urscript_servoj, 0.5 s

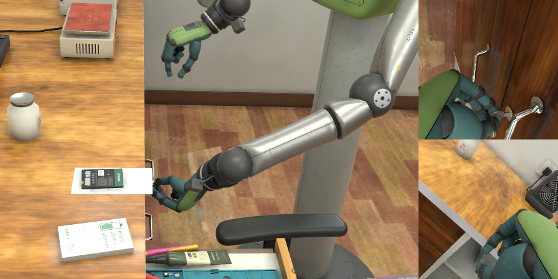R joints 27 36 -59 125 -7 -98 80, 460 -155 876, 20 -7 -98, 92 -35 21, 5, tips 15 33 124, 16 61 125, 6 44 75, -10 40 66, -22 39 60. L joints 30 8 -30 46 70 -48 93, 621 19 702, 30 -95 -12, -10 -15 98, 0, tips 16 -40 124, 23 -53 125, 7 -48 124, -10 -40 64, -21 -39 58. Camera 1235 948 1515, -54 -66 -52, -80 59 8
servoj([0.4677, 0.6295, -1.0362, 2.1783, -0.1259, -1.7109, 1.3929]) # right
rq_move(242) # right
set_thumb([0.015, 0.033, 0.124]) # right
set_index([0.016, 0.061, 0.125]) # right
set_middle([0.006, 0.044, 0.075]) # right
set_ring([-0.010, 0.040, 0.066]) # right
set_little([-0.022, 0.039, 0.060]) # right
servoj([0.5310, 0.1346, -0.5273, 0.8015, 1.2256, -0.8368, 1.6312]) # left
rq_move(255) # left
set_thumb([0.016, -0.040, 0.124]) # left
set_index([0.023, -0.053, 0.125]) # left
set_middle([0.007, -0.048, 0.124]) # left
set_ring([-0.010, -0.040, 0.064]) # left
set_little([-0.021, -0.039, 0.058]) # left

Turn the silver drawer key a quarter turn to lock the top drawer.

servoj([0.4682, 0.6290, -1.0359, 2.1768, -0.1251, -1.7100, 1.3925]) # right
set_index([0.015, 0.061, 0.126]) # right
set_middle([0.006, 0.044, 0.074]) # right
set_ring([-0.009, 0.040, 0.066]) # right
set_little([-0.021, 0.039, 0.060]) # right
servoj([0.5179, 0.1580, -0.5974, 0.8910, 1.0654, -0.7844, 1.7518]) # left
set_thumb([0.019, -0.071, 0.108]) # left
set_index([0.020, -0.037, 0.117]) # left
set_middle([0.005, -0.037, 0.117]) # left
set_ring([-0.010, -0.040, 0.059]) # left
set_little([-0.020, -0.040, 0.054]) # left
